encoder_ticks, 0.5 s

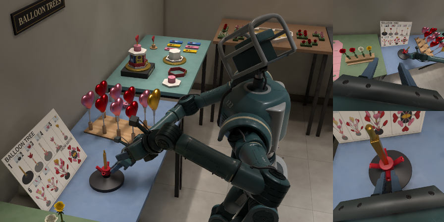R joints 63 2 -88 61 -152 57 68, 616 44 76, 63 9 -77, 15 -99 0, 14. L joints 59 112 -37 114 -57 57 -16, 402 424 483, 72 -32 -62, -41 -91 0, 55. Torso joints 436. Base. Camera 49 1350 1217, 20 -84 -51, -97 -24 1
2760,2072,1043,2738,319,2694,2817,14,2720,3319,1630,3340,1403,2696,1869,55,436,0,0,2048

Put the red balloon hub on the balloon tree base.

2756,2067,1034,2723,318,2680,2822,38,2720,3319,1630,3340,1403,2696,1869,55,436,0,0,2048
